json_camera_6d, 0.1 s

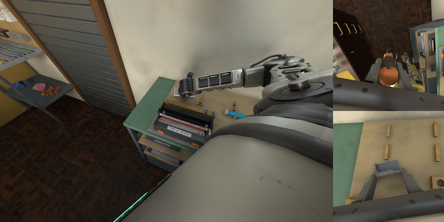R 100 -88 675, 7 7 100, 99 9 -7, 57. L -378 76 106, 0 63 78, 79 -48 39, 33. Base. Head -38 51. Camera 501, 0 -63 -78
{"right": {"position": [0.100, -0.088, 0.675], "rotation": [0.092, -0.994, 0.062, 0.993, 0.087, -0.073], "gripper": 0.057}, "left": {"position": [-0.378, 0.076, 0.106], "rotation": [-0.614, -0.613, 0.497, 0.789, -0.477, 0.387], "gripper": 0.033}, "base": [0.000, 0.000, 0.000], "head": [-0.656, 0.894]}

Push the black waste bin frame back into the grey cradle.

{"right": {"position": [0.100, -0.088, 0.675], "rotation": [0.092, -0.994, 0.062, 0.993, 0.088, -0.072], "gripper": 0.047}, "left": {"position": [-0.378, 0.076, 0.106], "rotation": [-0.614, -0.613, 0.497, 0.789, -0.477, 0.387], "gripper": 0.000}, "base": [0.000, 0.000, 0.000], "head": [-0.655, 0.894]}
